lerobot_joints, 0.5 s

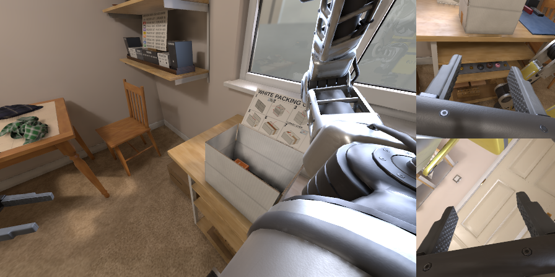R joints 93 66 -19 127 16 86 93, 27 -199 545, -70 57 -42, -6 -64 -77, 76. L joints 47 33 -35 70 123 -98 -82, 456 126 200, -34 -90 -26, -93 36 0, 60. Torso joints 385. Base. Head -42 38. Camera 104 -58 511, 59 -53 -62, -67 -74 0
{"right_j1.pos": 92.8, "right_j2.pos": 66.4, "right_j3.pos": -19.0, "right_j4.pos": 126.6, "right_j5.pos": 16.3, "right_j6.pos": 85.5, "right_j7.pos": 93.4, "right_grip.pos": 69, "left_j1.pos": 47.2, "left_j2.pos": 33.2, "left_j3.pos": -34.6, "left_j4.pos": 70.2, "left_j5.pos": 123.1, "left_j6.pos": -97.8, "left_j7.pos": -81.5, "left_grip.pos": 55, "t1.pos": 385.1, "forward.pos": 0.0, "left.pos": 0.0, "turn_left.pos": 0.0, "pan.pos": -41.9, "tilt.pos": 38.0}

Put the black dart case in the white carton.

{"right_j1.pos": 78.3, "right_j2.pos": 73.3, "right_j3.pos": 12.3, "right_j4.pos": 126.0, "right_j5.pos": 41.7, "right_j6.pos": 88.7, "right_j7.pos": 84.6, "right_grip.pos": 72, "left_j1.pos": 47.2, "left_j2.pos": 33.2, "left_j3.pos": -34.6, "left_j4.pos": 70.2, "left_j5.pos": 123.1, "left_j6.pos": -97.8, "left_j7.pos": -81.5, "left_grip.pos": 55, "t1.pos": 385.1, "forward.pos": 0.0, "left.pos": 0.0, "turn_left.pos": 0.0, "pan.pos": -41.9, "tilt.pos": 38.0}
